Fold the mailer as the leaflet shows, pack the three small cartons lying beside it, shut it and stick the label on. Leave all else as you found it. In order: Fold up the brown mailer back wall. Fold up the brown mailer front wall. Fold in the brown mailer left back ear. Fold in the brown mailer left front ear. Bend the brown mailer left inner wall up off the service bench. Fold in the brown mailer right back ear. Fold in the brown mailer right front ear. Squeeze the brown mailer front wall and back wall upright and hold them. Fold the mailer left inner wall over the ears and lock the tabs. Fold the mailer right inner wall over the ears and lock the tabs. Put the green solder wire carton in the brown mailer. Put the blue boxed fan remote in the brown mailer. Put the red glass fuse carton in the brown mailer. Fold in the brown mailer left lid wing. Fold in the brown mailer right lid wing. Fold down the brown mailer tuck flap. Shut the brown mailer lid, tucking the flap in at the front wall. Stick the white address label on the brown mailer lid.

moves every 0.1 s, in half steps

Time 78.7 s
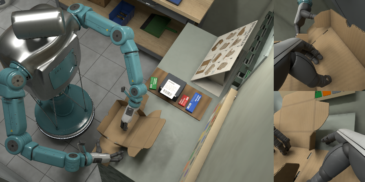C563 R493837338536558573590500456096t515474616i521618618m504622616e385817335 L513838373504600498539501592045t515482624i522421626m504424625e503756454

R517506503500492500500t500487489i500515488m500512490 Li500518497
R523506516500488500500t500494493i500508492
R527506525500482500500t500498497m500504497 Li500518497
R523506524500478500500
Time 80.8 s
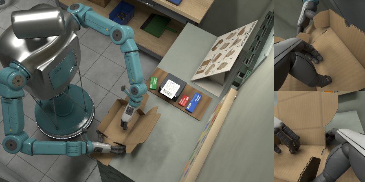C563 R495839350544558569585500447096t513464606i521629608m504630609e381819337 L513838374504600498540500592044t515483625i520425625m504422626e503756454

R506500499t502512510i500492507m500488510 Li501483501
R506496501t502512509i500500499m500488509 Li501483501
R507494503t502512508i500503497m500488508 Li501483500m501504499
R509492502t503508506m500487508 Li501484500m500501499
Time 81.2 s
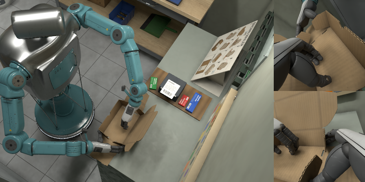C563 R495837350543558569585500447096t511470612i521627610m504617619e382818337 L513838374504600499540500592042t515483625i521424626m504427626e503756454

R509492502t504499499i501498501m500499500 Lm500497500
R507492503t505502500i500492505m502498499 Li502484500m500496500
R507490503t505511504i500488507m502495499 Lm500497500
Rt503519509i500486507m503491501
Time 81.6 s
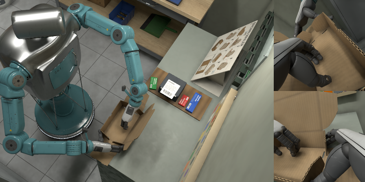C563 R495836350544558569584500446096t511471612i521623612m503616620e382818336 L514838374504600499540500592044t515482625i521423625m504424625e504756455

R504496501i500491505 Li501485501
Rt505515507i500494503m502491502 Li501486501
Rt504513506m501490502
Rt504514505i500495502m501488503
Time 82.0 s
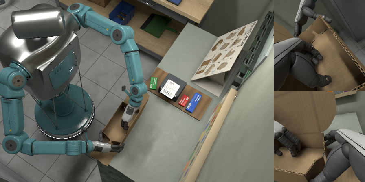C563 R495836350544558569584500446096t511480618i521616616m503613620e382818336 L514838374504600499539500592044t515483625i521423625m504424625e503756454

R506500501500500500500t504515505i500493503m501486504
Rt504516505i500493504m501485505
Rt503517505m501484504 Li501487501
Rt503518506i500494504m501484504
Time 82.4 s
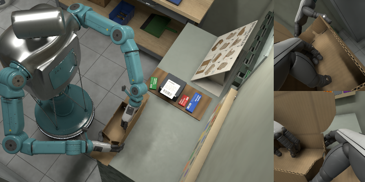C563 R495836350545558568584499445096t511481618i521613618m503611622e381818336 L514838374504600499539500592044t515483625i521423625m504424625e503756454

Rt503519505i500493503m501483503
Li500487502
hold
R507500503
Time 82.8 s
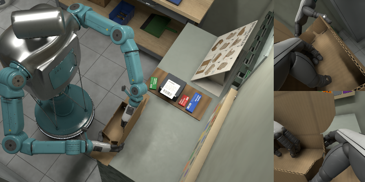C563 R495835350545558568584499445096t511482619i521612619m503611623e381818336 L513838374504600499539500592044t515483625i521424626m504424625e503756454

Ri500495502m502482503
hold
Li501486500
hold
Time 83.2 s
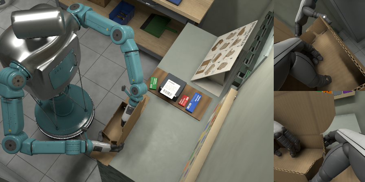C563 R495835350545558568584499445096t511483619i521612619m503611623e381818336 L513838374504600499540500592044t515483625i521424626m504424625e503756455

R509502502i500496501m501481503 L499516504t500499500i501487500m500501500
R509506502 L502478510e506486509
R507510503 L505442515506504497500i502489500e513472528
R502512502 L517416523i500503500e516460542
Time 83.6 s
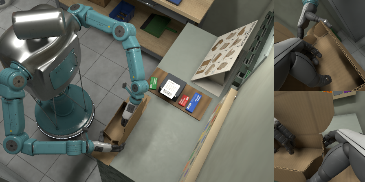C563 R496836350545558568584499446096t515483620i522613618m504611623e382818336 L514830377505600501541497591049t515482625i522412626m504425625e505753458

R498512502t498517504i498496502m500480503 L525426538i500511499e520466551
L539456556i499512499e531486566
R500512502 L544494559
Rt497517503i499497501 L533536549
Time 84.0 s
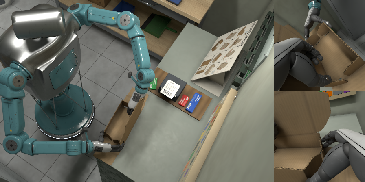C563 R496837350545558568584499446096t514490622i521611620m505600625e382819337 L522823388505600501541497591043t515482625i521424625m504425625e510749470

Rt501519504i499484506m500489502 L517556525
Rt502518503i500484506m499495500 L505556503
Ri500485505 L498560488t496500500
Rt502515503i500485505m499491499 L495560483t495499500
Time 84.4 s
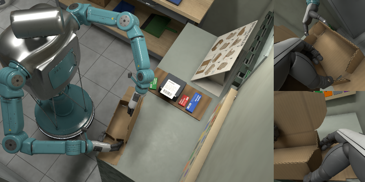C563 R495836350545558568584499446082t515500624i520601624m505593626e382818337 L521826387507600503540495591049t518489624i521424625m504425625e511751470

Rt501516502i501483503m499487499 L493560483499502504500t495494501e505542485
R507506497m499489499 L510506500500500502500t495492501i500498500m500497500e501500506
Lt495487501
Rt500513500m499496500 Lt496489500
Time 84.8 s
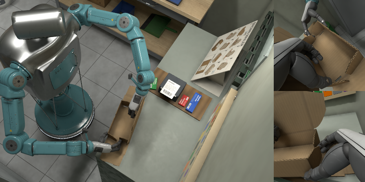C563 R496837350544558569584499446062t516507626i521586627m505583625e382818336 L523826387508600506539492592048t513486625i521423625m504423625e509750468

R500504502500500500500i500497500m499496500 L498508500493502503500t499494500
Rt500509499i500497499m499496500
Rt501506499m499496500 Lt501495499
Rt501503499i500500499 Lt502495499
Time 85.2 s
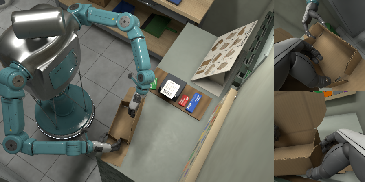C563 R496836350545557569584499446056t515511625i521583626m505582625e382818337 L523826387507600504540494591047t513484625i521422625m504422625e510750469

Rt500502500i500501500
R501504496t500501500m500499500 L499512496t502496500
R499504492t500500501m500501500 L497516496t502496500
R494502479t500500501i500501501m500502500 Lt502496500
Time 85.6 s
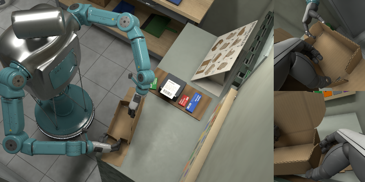C563 R495837349545557569584499446059t514509625i521584626m505582625e381818337 L523826387507600503540494591047t513485624i521422625m504422625e510751469

R493500465t500499500i500502500m500503500 Lt503495500
R495498460508494499500t500499500i500503500m500504500
R500498467517486493500t501494500i500506500m500509500
R511500484521482490500t501486499i500513499m500516500 Lt504495500
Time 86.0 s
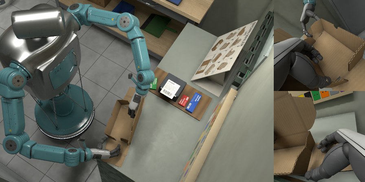C563 R494836343542551575587500451068t515505626i521589627m505588625e382817336 L523826387508600504540493591047t514485624i521422625m504422625e510750469

R518504499521482490500t501481497i500514499m499520500
R521506506521482490500t500479494i500520495m499520498
R522506508521484490500t500480492i500520492m499519494 Lt504495500
R524508510521484492500t502480489i500518490m500517490
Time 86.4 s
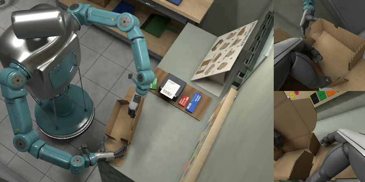C563 R498836344534536587593500463096t515481620i521611621m504613622e392821340 L523826387508600504540493591047t514484624i521422625m504422625e510750468

R522506510521484492500t499481487i500519487m500515490
R517506517513490494500t497486489i500516488m500514489 Lt505495500
R513506524t499493493m500511492
R509504529500500500500t500497496
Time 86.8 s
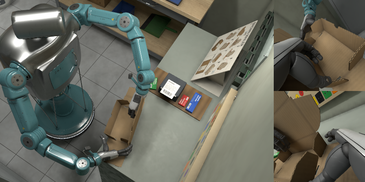C563 R501837349530528591595500469096t514465608i521629608m504629610e400822343 L523826387508600504540493591047t514484624i521422625m504422625e510750468

R509504527
R507504517
Lt505495500
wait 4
R500500500 Lt506495500
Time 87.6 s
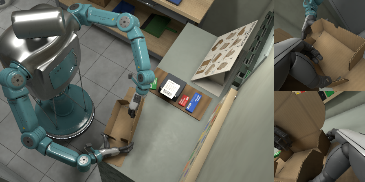C563 R502837352530528591595500469096t515464606i521630607m504631609e399823345 L523826387508600504540493591047t515484624i521422625m504422625e510750468

R498500500
hold
hold
hold
R504500497t500505505i500492506m500493505
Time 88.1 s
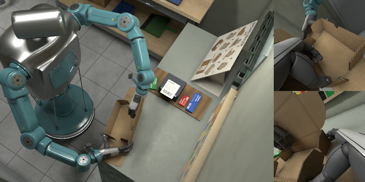C563 R502837352530528591595500469096t515464606i521630607m504631609e399824344 L523826387508600504540493591047t515484624i521422625m504422625e510750468

R507498495t500511509i500487510m500488509
R509498494t500511509m500487510
R509500496500498500500t500510507i501502498m500488509
R508500501t501502502i500498500m500501498
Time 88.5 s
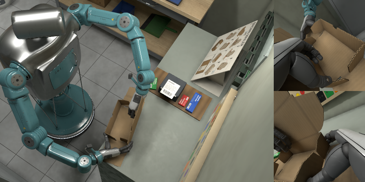C563 R503836351530528591595500469096t515473614i521623613m504619619e401823344 L523826387508600504540493591047t516484624i521422625m504422625e510750468

R510500500t501503501i500494502m500502497
R510500498t501509504i500487506m500500497
R509498496t501508503i500491504m500498500
R506500497t500510504i500490505m500493503
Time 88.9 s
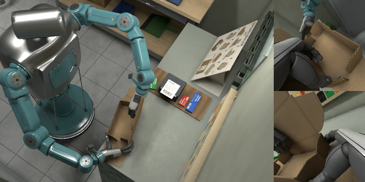C563 R505836350529528591595500469096t516476616i521615617m504619616e403822344 L523826387508600504540493591047t516484624i521422625m504422625e510750468

Rt500512505i500491504m500493503
Rt499512505i500491504m500494503
R502502500500498500500t500513505i500489505m500495503
Rt500512504i500489505m500495503 Lt504496501
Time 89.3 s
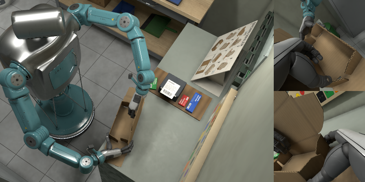C563 R505836350529528592595500470096t515482619i521613619m504614619e403822344 L523826387508600504540493591047t516484624i521422625m504422625e510750468

Rt500512504i500487505m500494503
Rt499513504i500486506m500493503
Rt499514504m500493503
Ri500486505m500493502
L498510500t501495499i500501500m500501500e508516511
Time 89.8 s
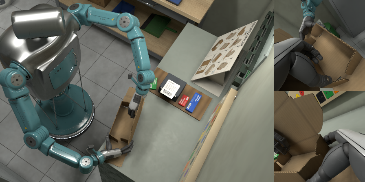C563 R505836350530527591595499469096t515483619i521613620m504613621e403822344 L523825387508600504540493591047t516484625i521422625m504422625e510750468

R501506504 L498498500t500492499i500504500m500502500e510516512
L499490508497494505500t500489498i500506499m500504499e510502522
L504488520494482503500t499501500i500501500m500501500
R498504502 L508490531493474503500i500498500
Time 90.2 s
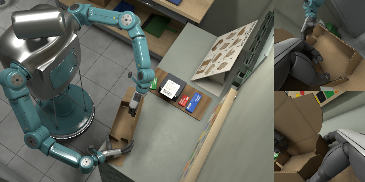C563 R505836350529527592595499470096t516482619i521612620m505612621e403822344 L523824389506600503535495594035t516476624i521427625m504425625e512750473

L509494535493472505500
L507496527495478505500
hold
hold
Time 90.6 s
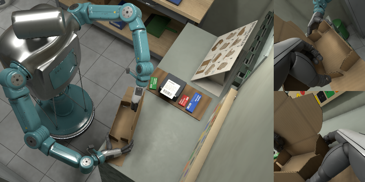C563 R505836350529527592595499470096t516482620i521612620m505612621e403822345 L524823394503600500521500598043t515482625i521424625m504424625e512745480

L500502500
hold
L500504502
L495522507500498500500
L490542512500496500500
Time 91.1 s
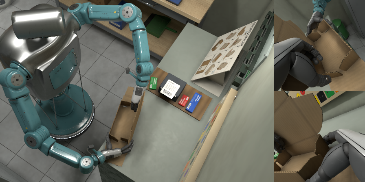C563 R505836350529527592595499470096t516482620i521612620m505612621e403822345 L524825395503600500520499598043t515482625i521424625m504424625e512746480

L491550506
L495546495
Rt498514503i499487504m500493502 L494532481
L493516473
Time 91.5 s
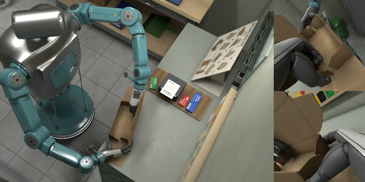C563 R505836350529527592595499470096t516482620i521612620m505612621e403822345 L522834394503600500519499598043t515482625i521424625m504424625e513750477

L492502469
L491500471
L494500481
L497500496
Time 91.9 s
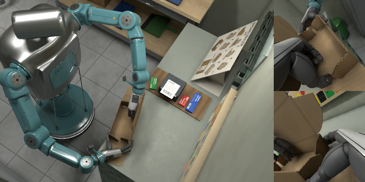C563 R505836350529527592595499470096t516483620i521613620m505613621e403822345 L520834389503600500519499598048t515487625i521424625m504424625e512751473

L496498521t500495499
L489498541t501494499
L476500537t500497499
L466500516t500500501
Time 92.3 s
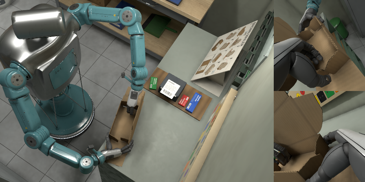C563 R505836350529528592595499470096t516483620i522613620m505613621e403822344 L518834395503600500519500598042t515481624i521424625m504424625e512747477

L471502495t500501500
L482502481
Rt497512503m499491502 L490502479
L494500481
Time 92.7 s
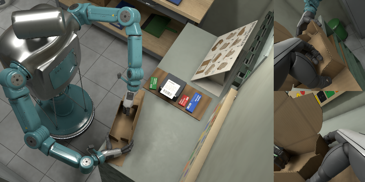C563 R505836350529527592595499470096t516483620i522613620m505613621e404822344 L513834393503600500519499598047t515486624i521424625m504424625e510745474

L495500487t501496500
L499494494t501494500
L505466505
L511432516t501491500
